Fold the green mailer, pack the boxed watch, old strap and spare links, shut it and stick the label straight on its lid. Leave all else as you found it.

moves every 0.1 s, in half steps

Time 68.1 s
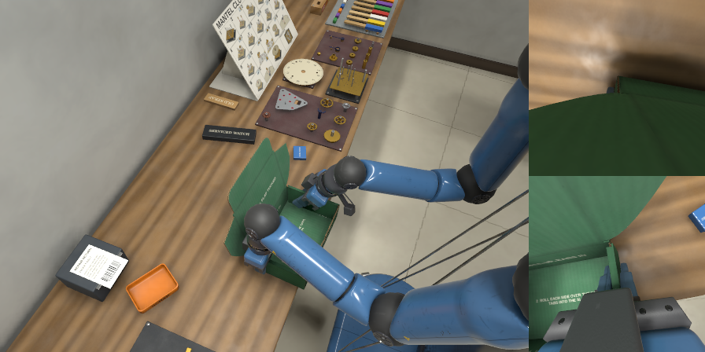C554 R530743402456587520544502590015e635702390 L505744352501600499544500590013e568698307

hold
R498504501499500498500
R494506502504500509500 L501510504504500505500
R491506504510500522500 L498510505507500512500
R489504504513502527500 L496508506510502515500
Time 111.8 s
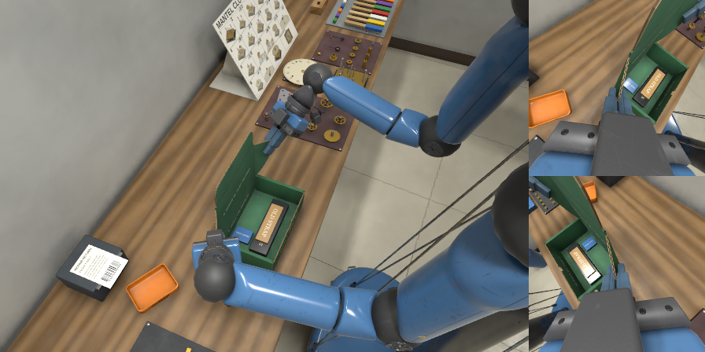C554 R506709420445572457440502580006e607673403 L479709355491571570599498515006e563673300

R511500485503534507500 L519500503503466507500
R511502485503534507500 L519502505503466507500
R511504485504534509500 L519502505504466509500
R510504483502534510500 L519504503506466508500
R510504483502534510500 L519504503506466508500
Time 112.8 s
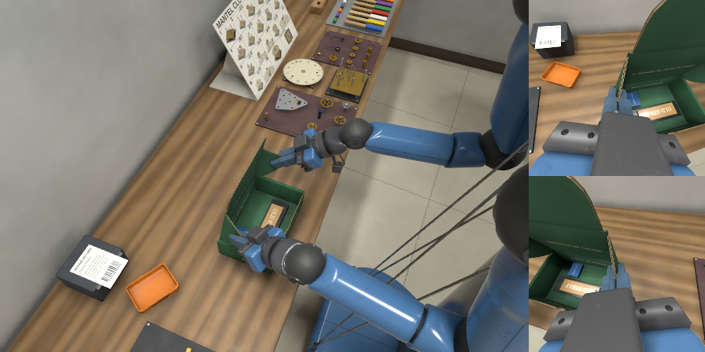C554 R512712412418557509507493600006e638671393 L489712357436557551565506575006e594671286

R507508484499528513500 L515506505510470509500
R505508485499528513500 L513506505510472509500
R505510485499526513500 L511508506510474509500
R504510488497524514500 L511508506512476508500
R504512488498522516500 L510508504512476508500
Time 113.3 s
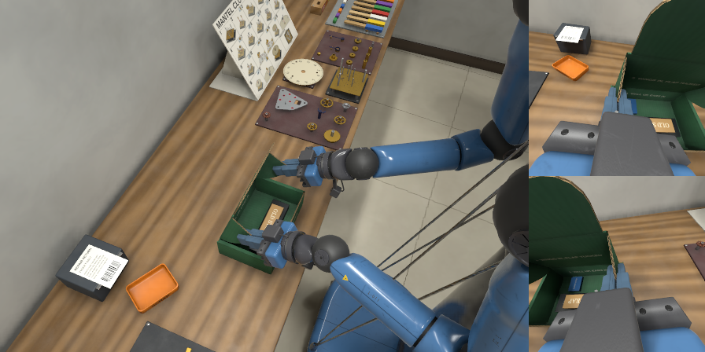C554 R513713408416545530532498595006e641670399 L493714359420546539544502590006e593670279

R506514489501522517500 L510510503513476512500
R510516492505514522500 L511512500515484520500
R512520493509506527500 L513516495512494525500
R514524492510502529500 L515520494512498530500
R513526495512502530524 L513522495514498529500
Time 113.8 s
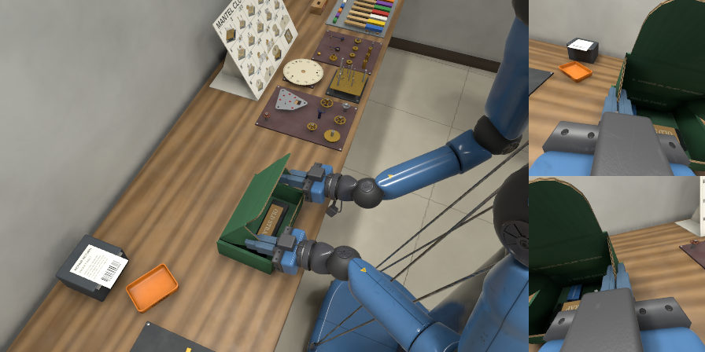C554 R516717406411524539540501591006e639671404 L496718358409524535535499594006e589670277

R507520495508500520500 L510514498511500521500
hold
R500504500
hold
R501500502500502500500
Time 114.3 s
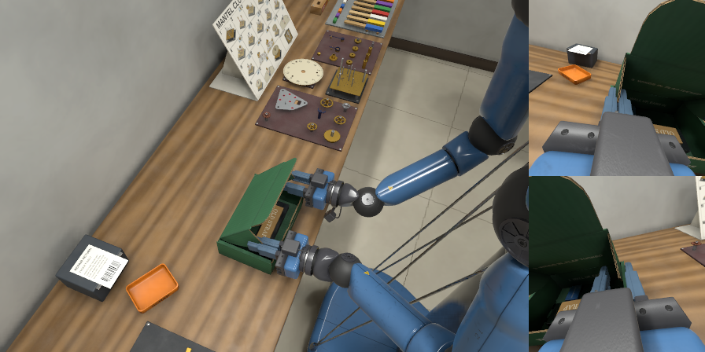C554 R517720405409514540540502592030e636671404 L497720358408514536536498593006e587671278

R501498502
R528494489
R566488471
R567486485491500493500
R537484517479502485500
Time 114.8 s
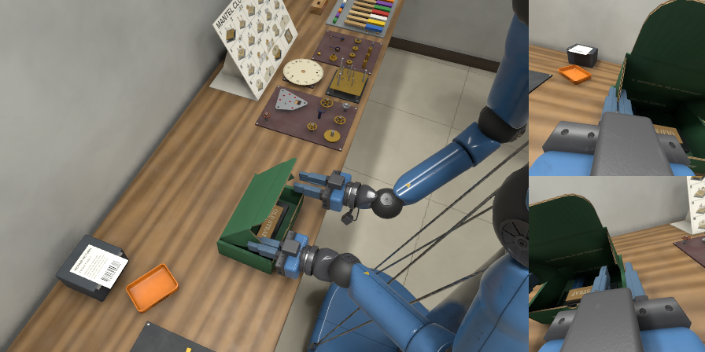C554 R528717403410520539541505591030e643669411 L497720358408514536536498593006e587671278

R518482534475504480500
R514480533472504479470
R511480528472502479500
R507480523476498479500
R502480516479496480500
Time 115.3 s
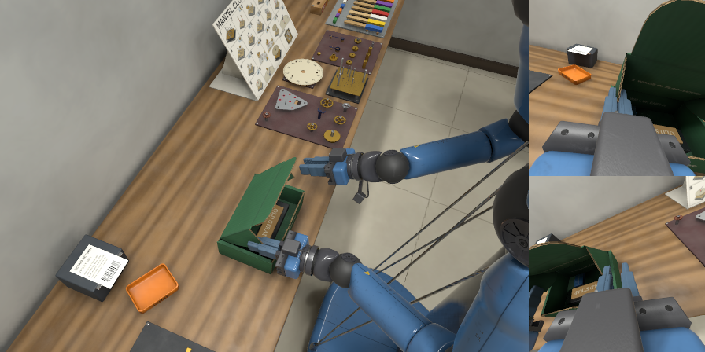C554 R531712411418546532545518588012e656664404 L497720358408514536536498593006e587671278

R497478510481492484500
R494478507482488483500
R493478505482488482500
R490474502476486479500
R490472502476484478500
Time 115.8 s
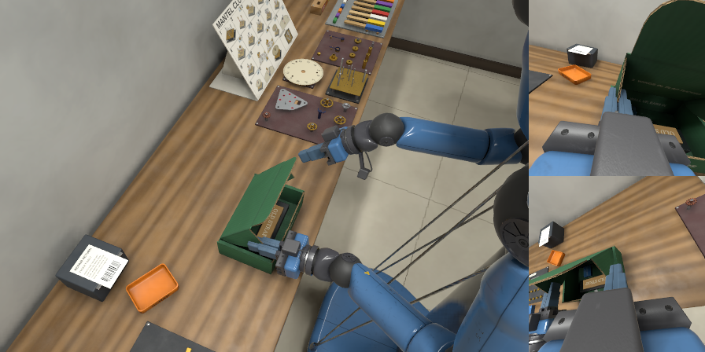C554 R530705413425565512539529587000e653665391 L497720358408514536536498593006e587671278

R492470501476482478500
R492470501476482478500
R493468503476484478500
R492470501476484478500
R490472497476484478500
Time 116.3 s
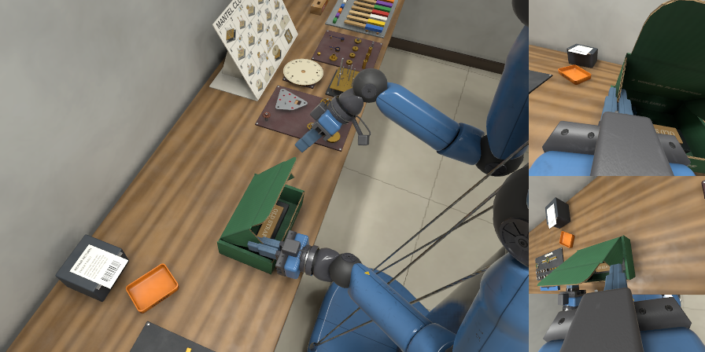C554 R527696413440579485533541585000e634671389 L498720358408514536536498593006e587671278

R488476487474486478500
R484480476474486478500
R479482470475486480500
R478480468473486481500
R481480469472486479500
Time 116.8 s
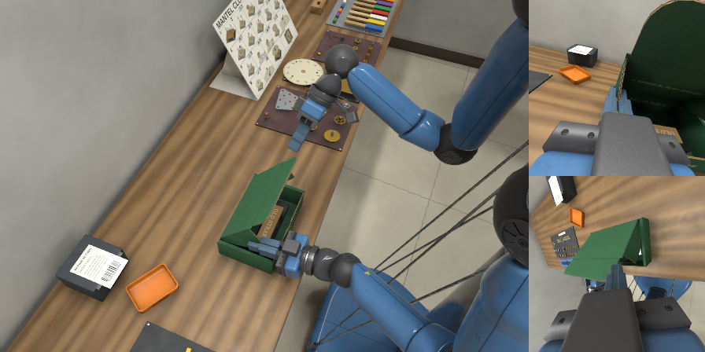C554 R523691407458581460531554578000e614674398 L498720358408514536536498593006e587671278

R479480470475486480500
R476478462472490484500
R475476454471494486500
R474484437475496480500
R474496416480498473500
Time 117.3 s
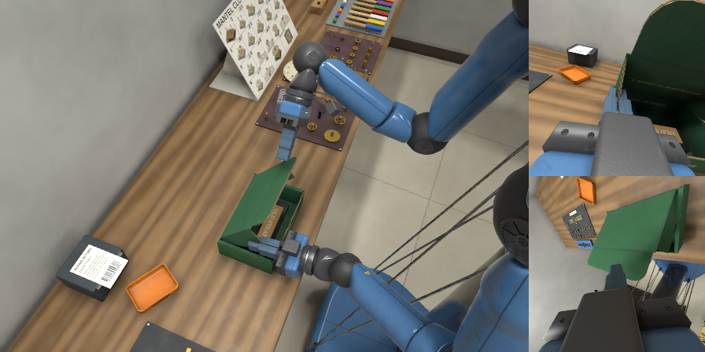C554 R516686392479573435538567564000e599672404 L498720358408514536536498593006e587671278

R475502407483498470500
R476504408485498469500
R483502438491498478500
R495500476496500491500
hold
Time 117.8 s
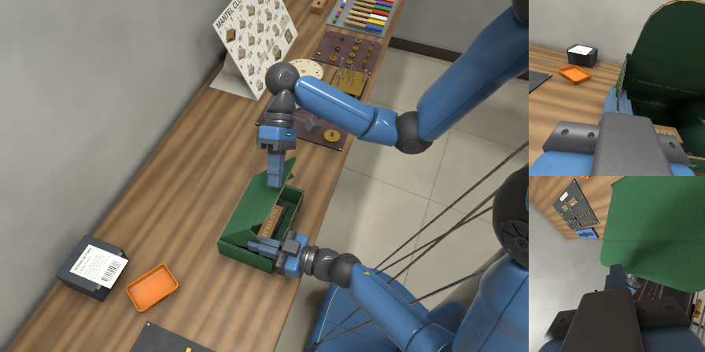C554 R511686376494570429550564559000e590669402 L497720358408514536536498593006e587671278

R501500502
hold
R511510495499496498500
R528524489500492496500
R535534486503494497500
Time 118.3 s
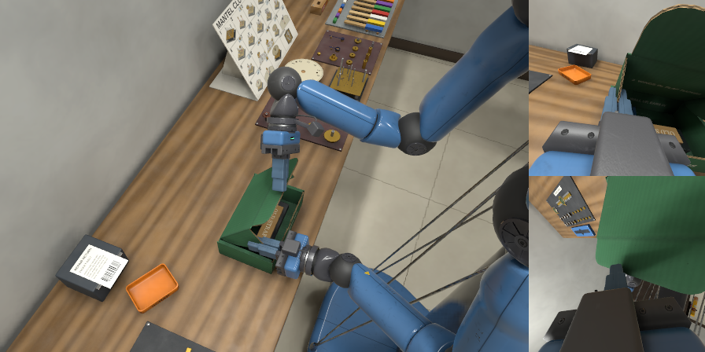C554 R515690374497570429549563560000e591670402 L498720358408514536536498593006e587671278

R532540489503498503500
R525544492505498511500
R517546495508500519500
R510544498510500524500
R502542499513500527500
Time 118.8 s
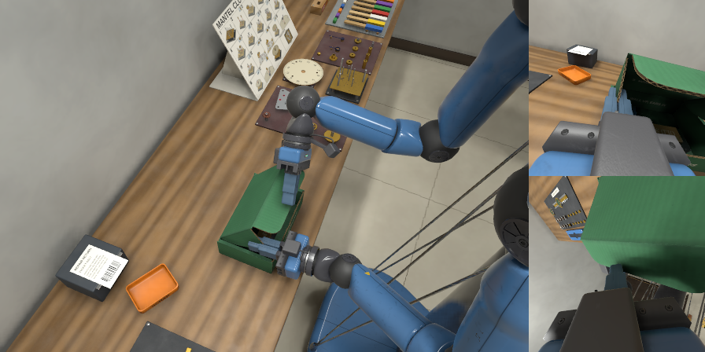C554 R520699373488573433540566564000e604673399 L498720358408513536536498593006e587671278

R496538502514500529500
R491536504512500530500
R487536505512500530500
R483532507514500529500
R488522507511500521500
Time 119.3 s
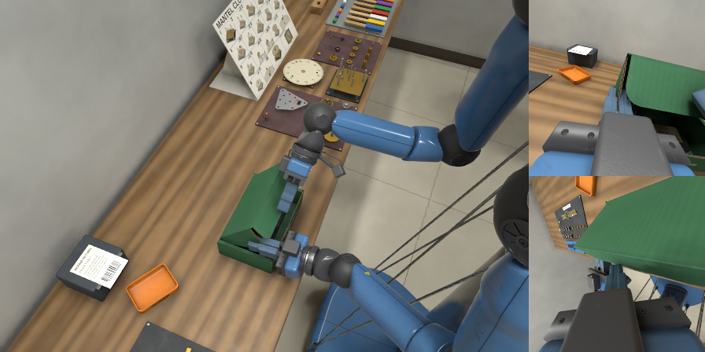C554 R517708374466574442520566572000e615674397 L498720358408514536536498593006e587671278

hold
R504498498496500491500
R513482495489500474500
R515470494488500466500
R513466495486500465500 L500500500500500500524
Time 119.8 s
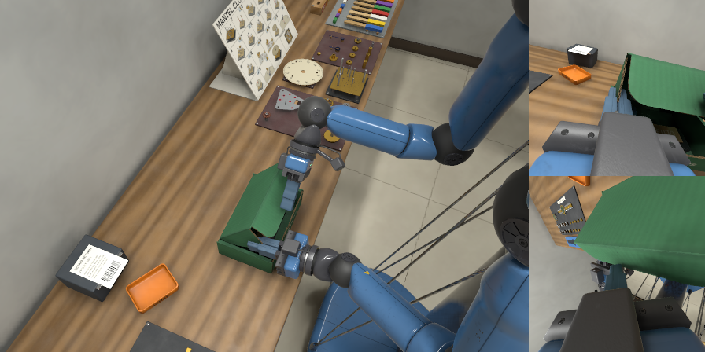C554 R519705373478575437530566568000e612673398 L497720358408514536536498593006e587671278

R509474496489500474500
hold
R500498500
hold
hold
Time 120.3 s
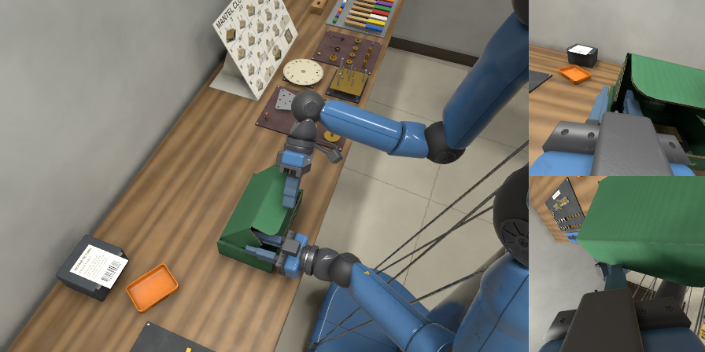C554 R520702373484574435535566566000e607673398 L497720358408514536536498593030e587671278

L502498499
L530494490
L567490475
L564488465496502491500
L533488465493504477500
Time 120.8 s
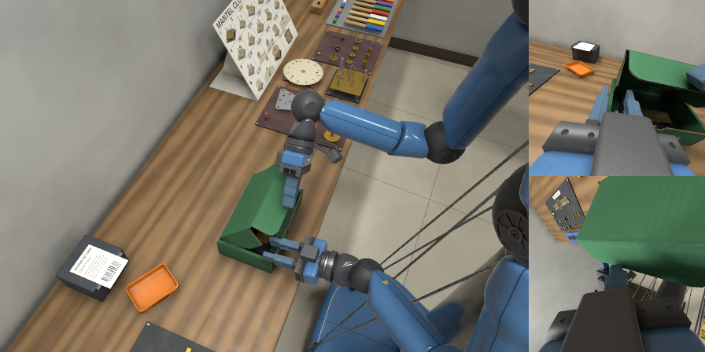C554 R520702373484574435535566566000e607673398 L509718352409520536536498593030e587668268

R506508498501500502500 L517488467489506468500
R511518495502500506500 L513488469488508466500
R515524494503500507500 L512486471489508468500
R513522495503500507500 L513486473489508472500
R513522495502500506500 L513488473489506474500
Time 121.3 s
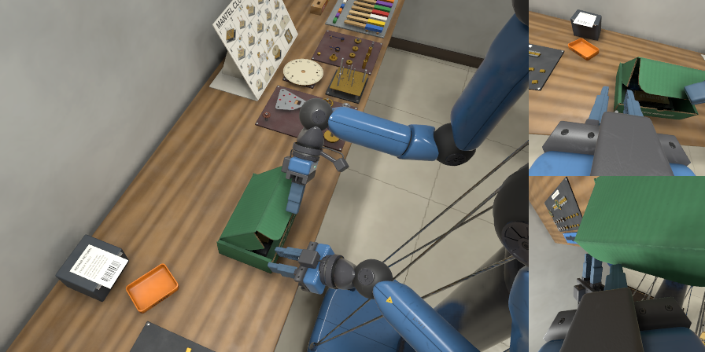C554 R522707372480574436532567568000e613674398 L512714345421548538541496591030e601661260

R511522495502500506500 L513490473490506471500
R509522496503500507500 L511490474490508471500
R506514498 L514488471490508470500
L515488472489508468540
R500500500 L493488492496512469540
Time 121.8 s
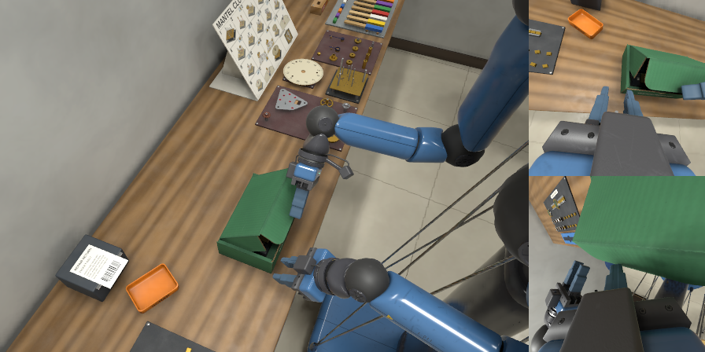C554 R525711371476574437529567569000e617674397 L515711336443573537545491589030e615659269

L464488517508514471540
L444488532515516472540
R498502501 L433488538519518473540
L429486542520518475538
L430484541520516475500
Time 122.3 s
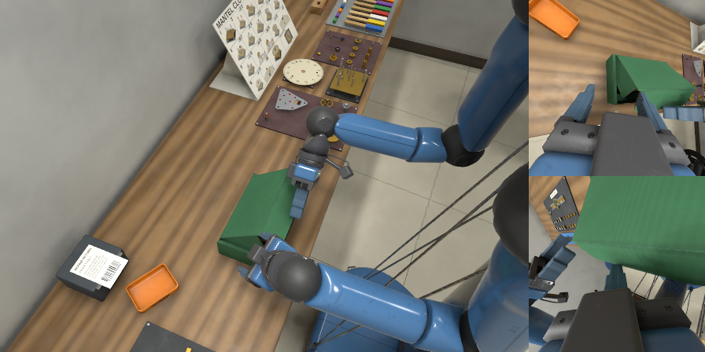C554 R525711371477574437529567569000e617674397 L498707346469577556553465577085e597671291

L432484539520516475500
L433486538520518475500
L446500548514520475500
L461518557506524478500
L472528563502528480500
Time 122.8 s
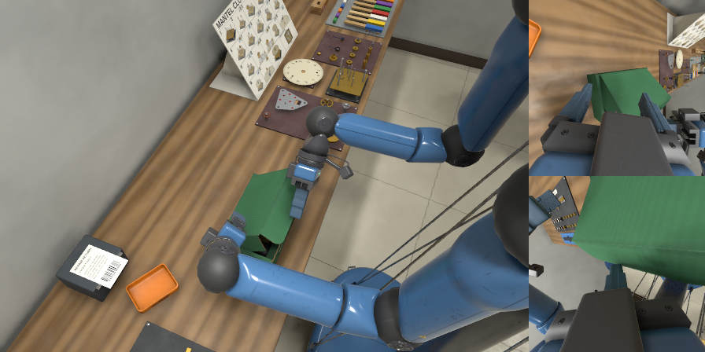C554 R525711371477575438529567569000e617674397 L484707357497573569556444562087e564673300

L474532564501530480500
L474534564501530480500
L477534561499528481500
L487522538499518487500
L496506512
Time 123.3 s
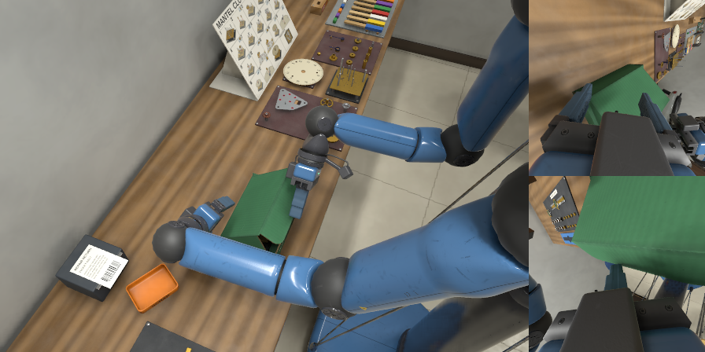C554 R524711371477574437529567569000e617674397 L478715374527570566559434546087e538665310

hold
hold
L504500498
hold
L502506504
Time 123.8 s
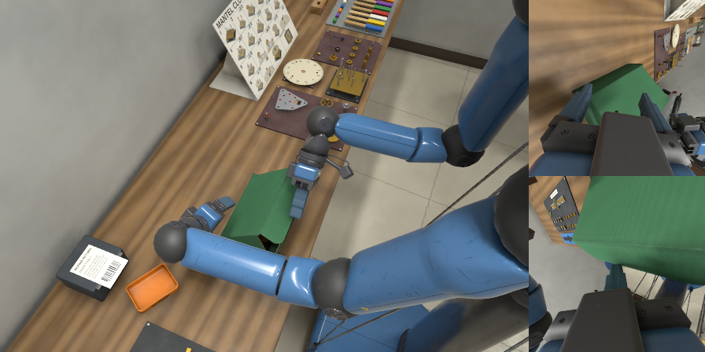C554 R525711371477574437529567569000e617674397 L478715374527570566559434546087e538665310

L508524520
L516542539
L518548544
L519546542
L522528521502506506500
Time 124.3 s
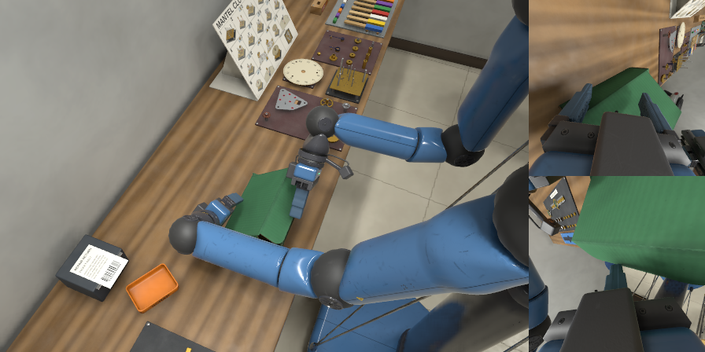C554 R525711371477574437529567569000e617674397 L483726384527570566560434546087e538664314

R500504500501500502500 L521510498505512511500
R499524498505500513500 L515502489505512513500
R497542499509500522500 L510500492505510511500
R494540502511500526500 L505500496503506507500
R489528505510500524500 L502502499502504504500
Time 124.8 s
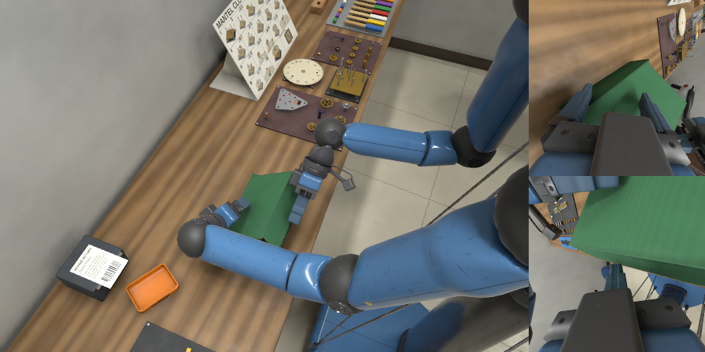C554 R524718371466574441519566572000e623673396 L486727382526570566569439538087e542666312

R485524506511500521500 L500502500501504502500
R485522506509500518500 L500502500501504502500
R491512504505500511500
hold
R498500501500502500500 L502500499
hold
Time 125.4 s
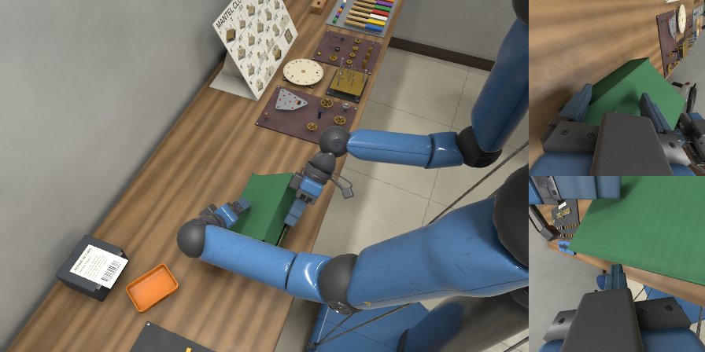C554 R521722372456572446511564576000e626673396 L486727382527570566571440535087e541666312

hold
R494516502503502507500 L503502497502506506500
R490530502505502513500 L504502494505514513500
R494522502 L504504494504518516500
R498508501502500504500 L504504494503518514500
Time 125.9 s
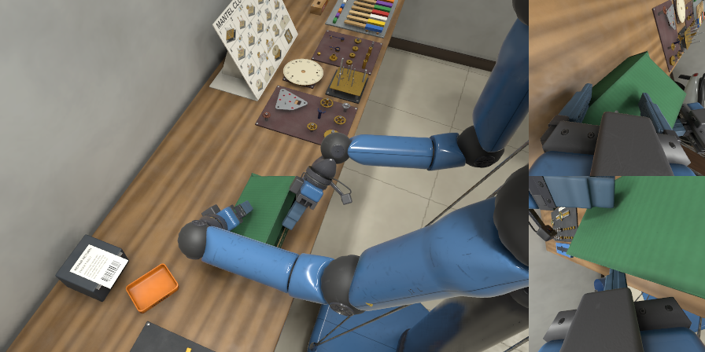C554 R520726372452570447507563577000e627673396 L487727381527570566579445527087e542666312

R498508501502500506500 L506506493506518515500
R500510500504500509500 L507510491507518517500
R510498494503502507500 L511514489505520517500
R526480494 L511516489506520519500
R538462515 L509514490506518519500
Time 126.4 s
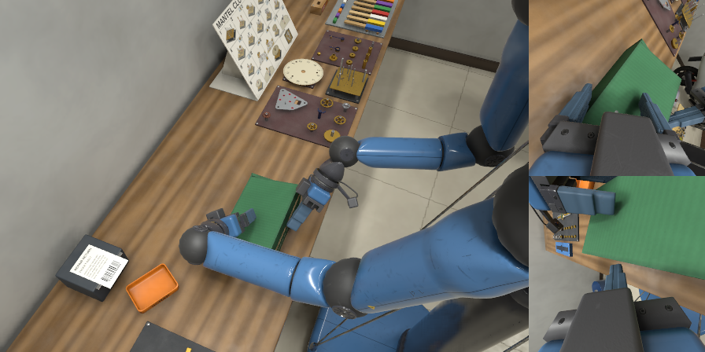C554 R524725372448569449505561579000e632672396 L488729379528570566590458507087e543667311

R546452539 L505510491505516517500
R548448549 L505508491504514516500
R547446552 L505510491504514516500
R547446552 L504510490506520519500
R546452548 L503510490506522521500
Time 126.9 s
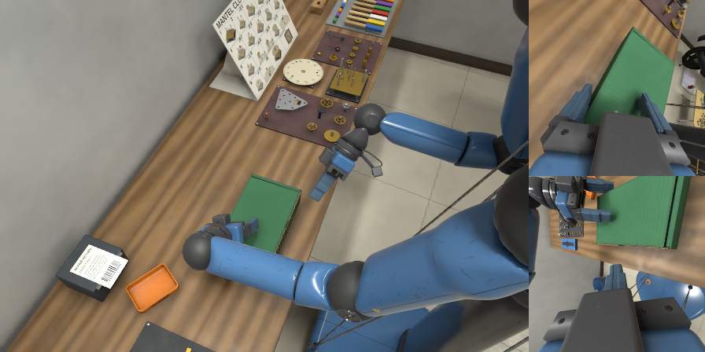C554 R538710386448569449505562579000e643669388 L490731376528570566595472490087e545667309

R528472527 L501508493504514516500
R507490508 L500502494
L490484487
L483462479
L480444467
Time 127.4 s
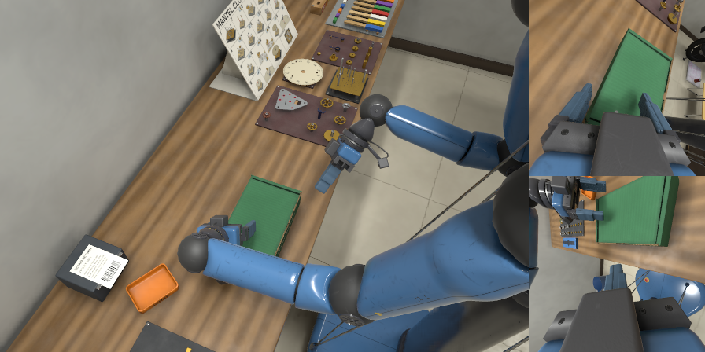C554 R540708388448569449505562579000e643669385 L487725372527571565596477486087e546668308

L484438455
L485436448
L487440451
L491462471
L497488493
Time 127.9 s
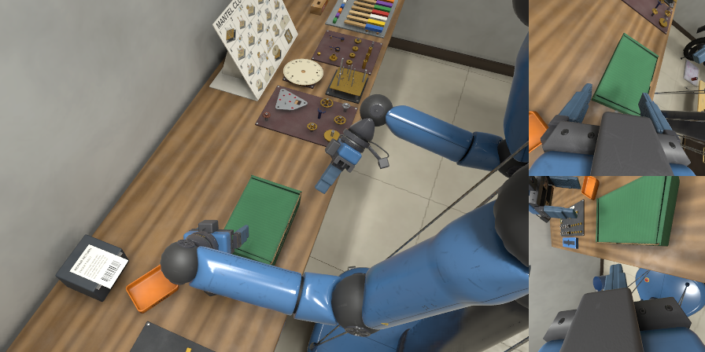C554 R540708388448569449505562579000e643669385 L484711361526571565596477486087e546668304

hold
hold
hold
hold
R502498499
hold
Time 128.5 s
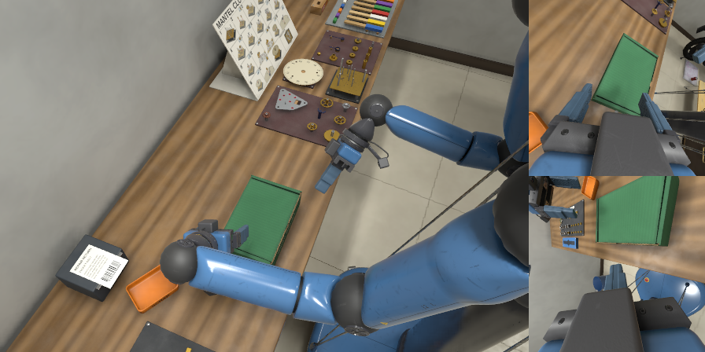C554 R540708388448569449505562579000e643669385 L484711362527571565596477486087e546668304

hold
hold
R478484526500508489500 L490478496505490491500
R457470554497518477500 L478456489508478484500
R447464565498522473500 L473450487508474484500
R446466563498522473500 L473452487508474484500
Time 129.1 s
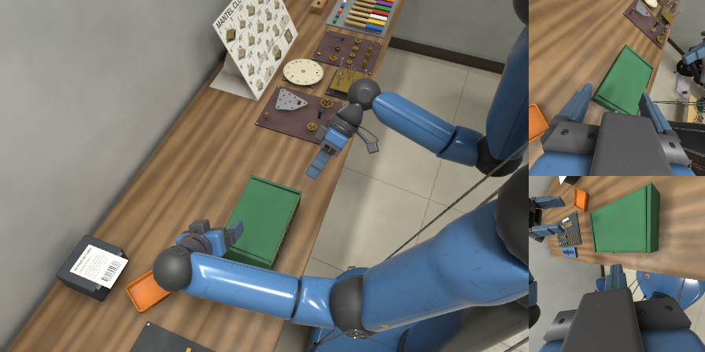C554 R533702397453575454522561576000e631672390 L480704360524565572595469497087e545668303

R448466562498522473500 L476452488510474481500
R452466563498522473500 L476450488510474481500
R452464563498522475500 L476450488508474484500
R454466558499520477500 L475450486508476484500
R471478535498512486500 L475452486510476483500
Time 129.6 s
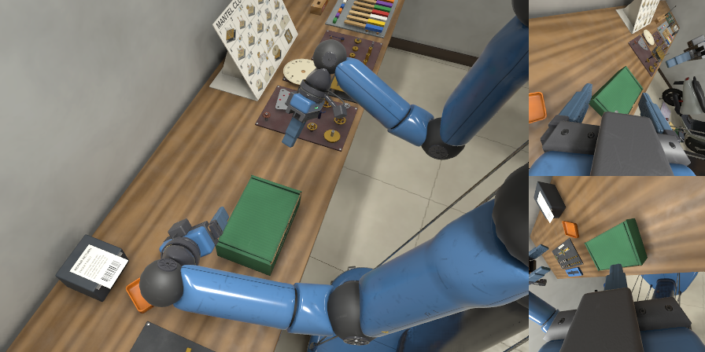C554 R519693415464585461551553567000e606673403 L473690356515555582586452517087e543668300

L473452487510474483500
L475450486508474482500
L478452488508476484500
L486472493507486491500
L495492498
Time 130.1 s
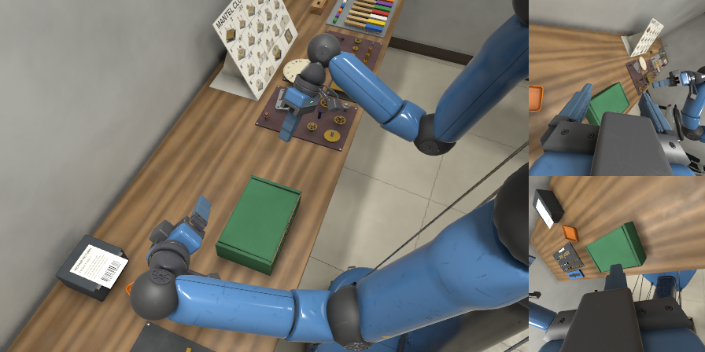C554 R518692416465585461553553566000e604672404 L467678353504547588573439530087e542667298

hold
hold
hold
hold
R502502499 L502502499
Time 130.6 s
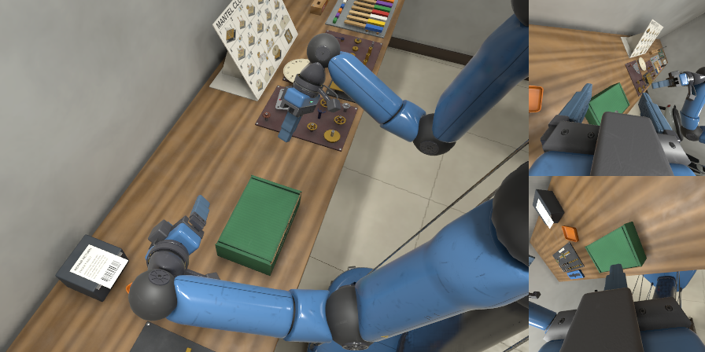C554 R518692416465585461553553566000e604672404 L466678353504547588573439529087e542667298

R500514500e498514501 L502514499e502516499
R500530500e498532501 L500530500e502532499
R500542500e500540500 L500542500e502542499
R500550500e502542499 L498550501e503542501
R500548500e502542499 L500548500e502542499
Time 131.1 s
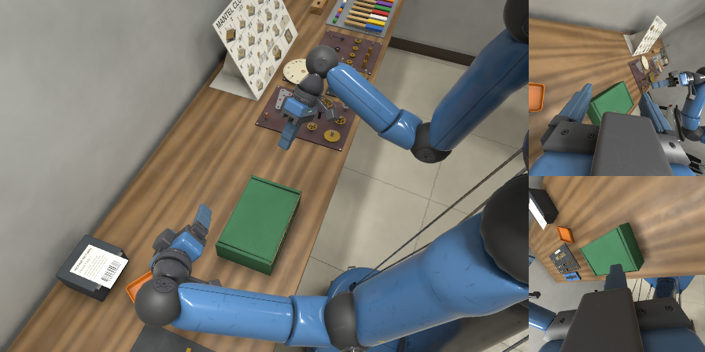C554 R518700416465585461553553566000e604681404 L467686353504547588573439529087e543676298

R500544500e500540500 L502542499e502542499
R500538500e498540501 L502538499e500540500
R500538500e498540501 L500538500e500540500
R500538500e498540501 L500540500e500540500
R500540500e498540501 L500540500e500540500
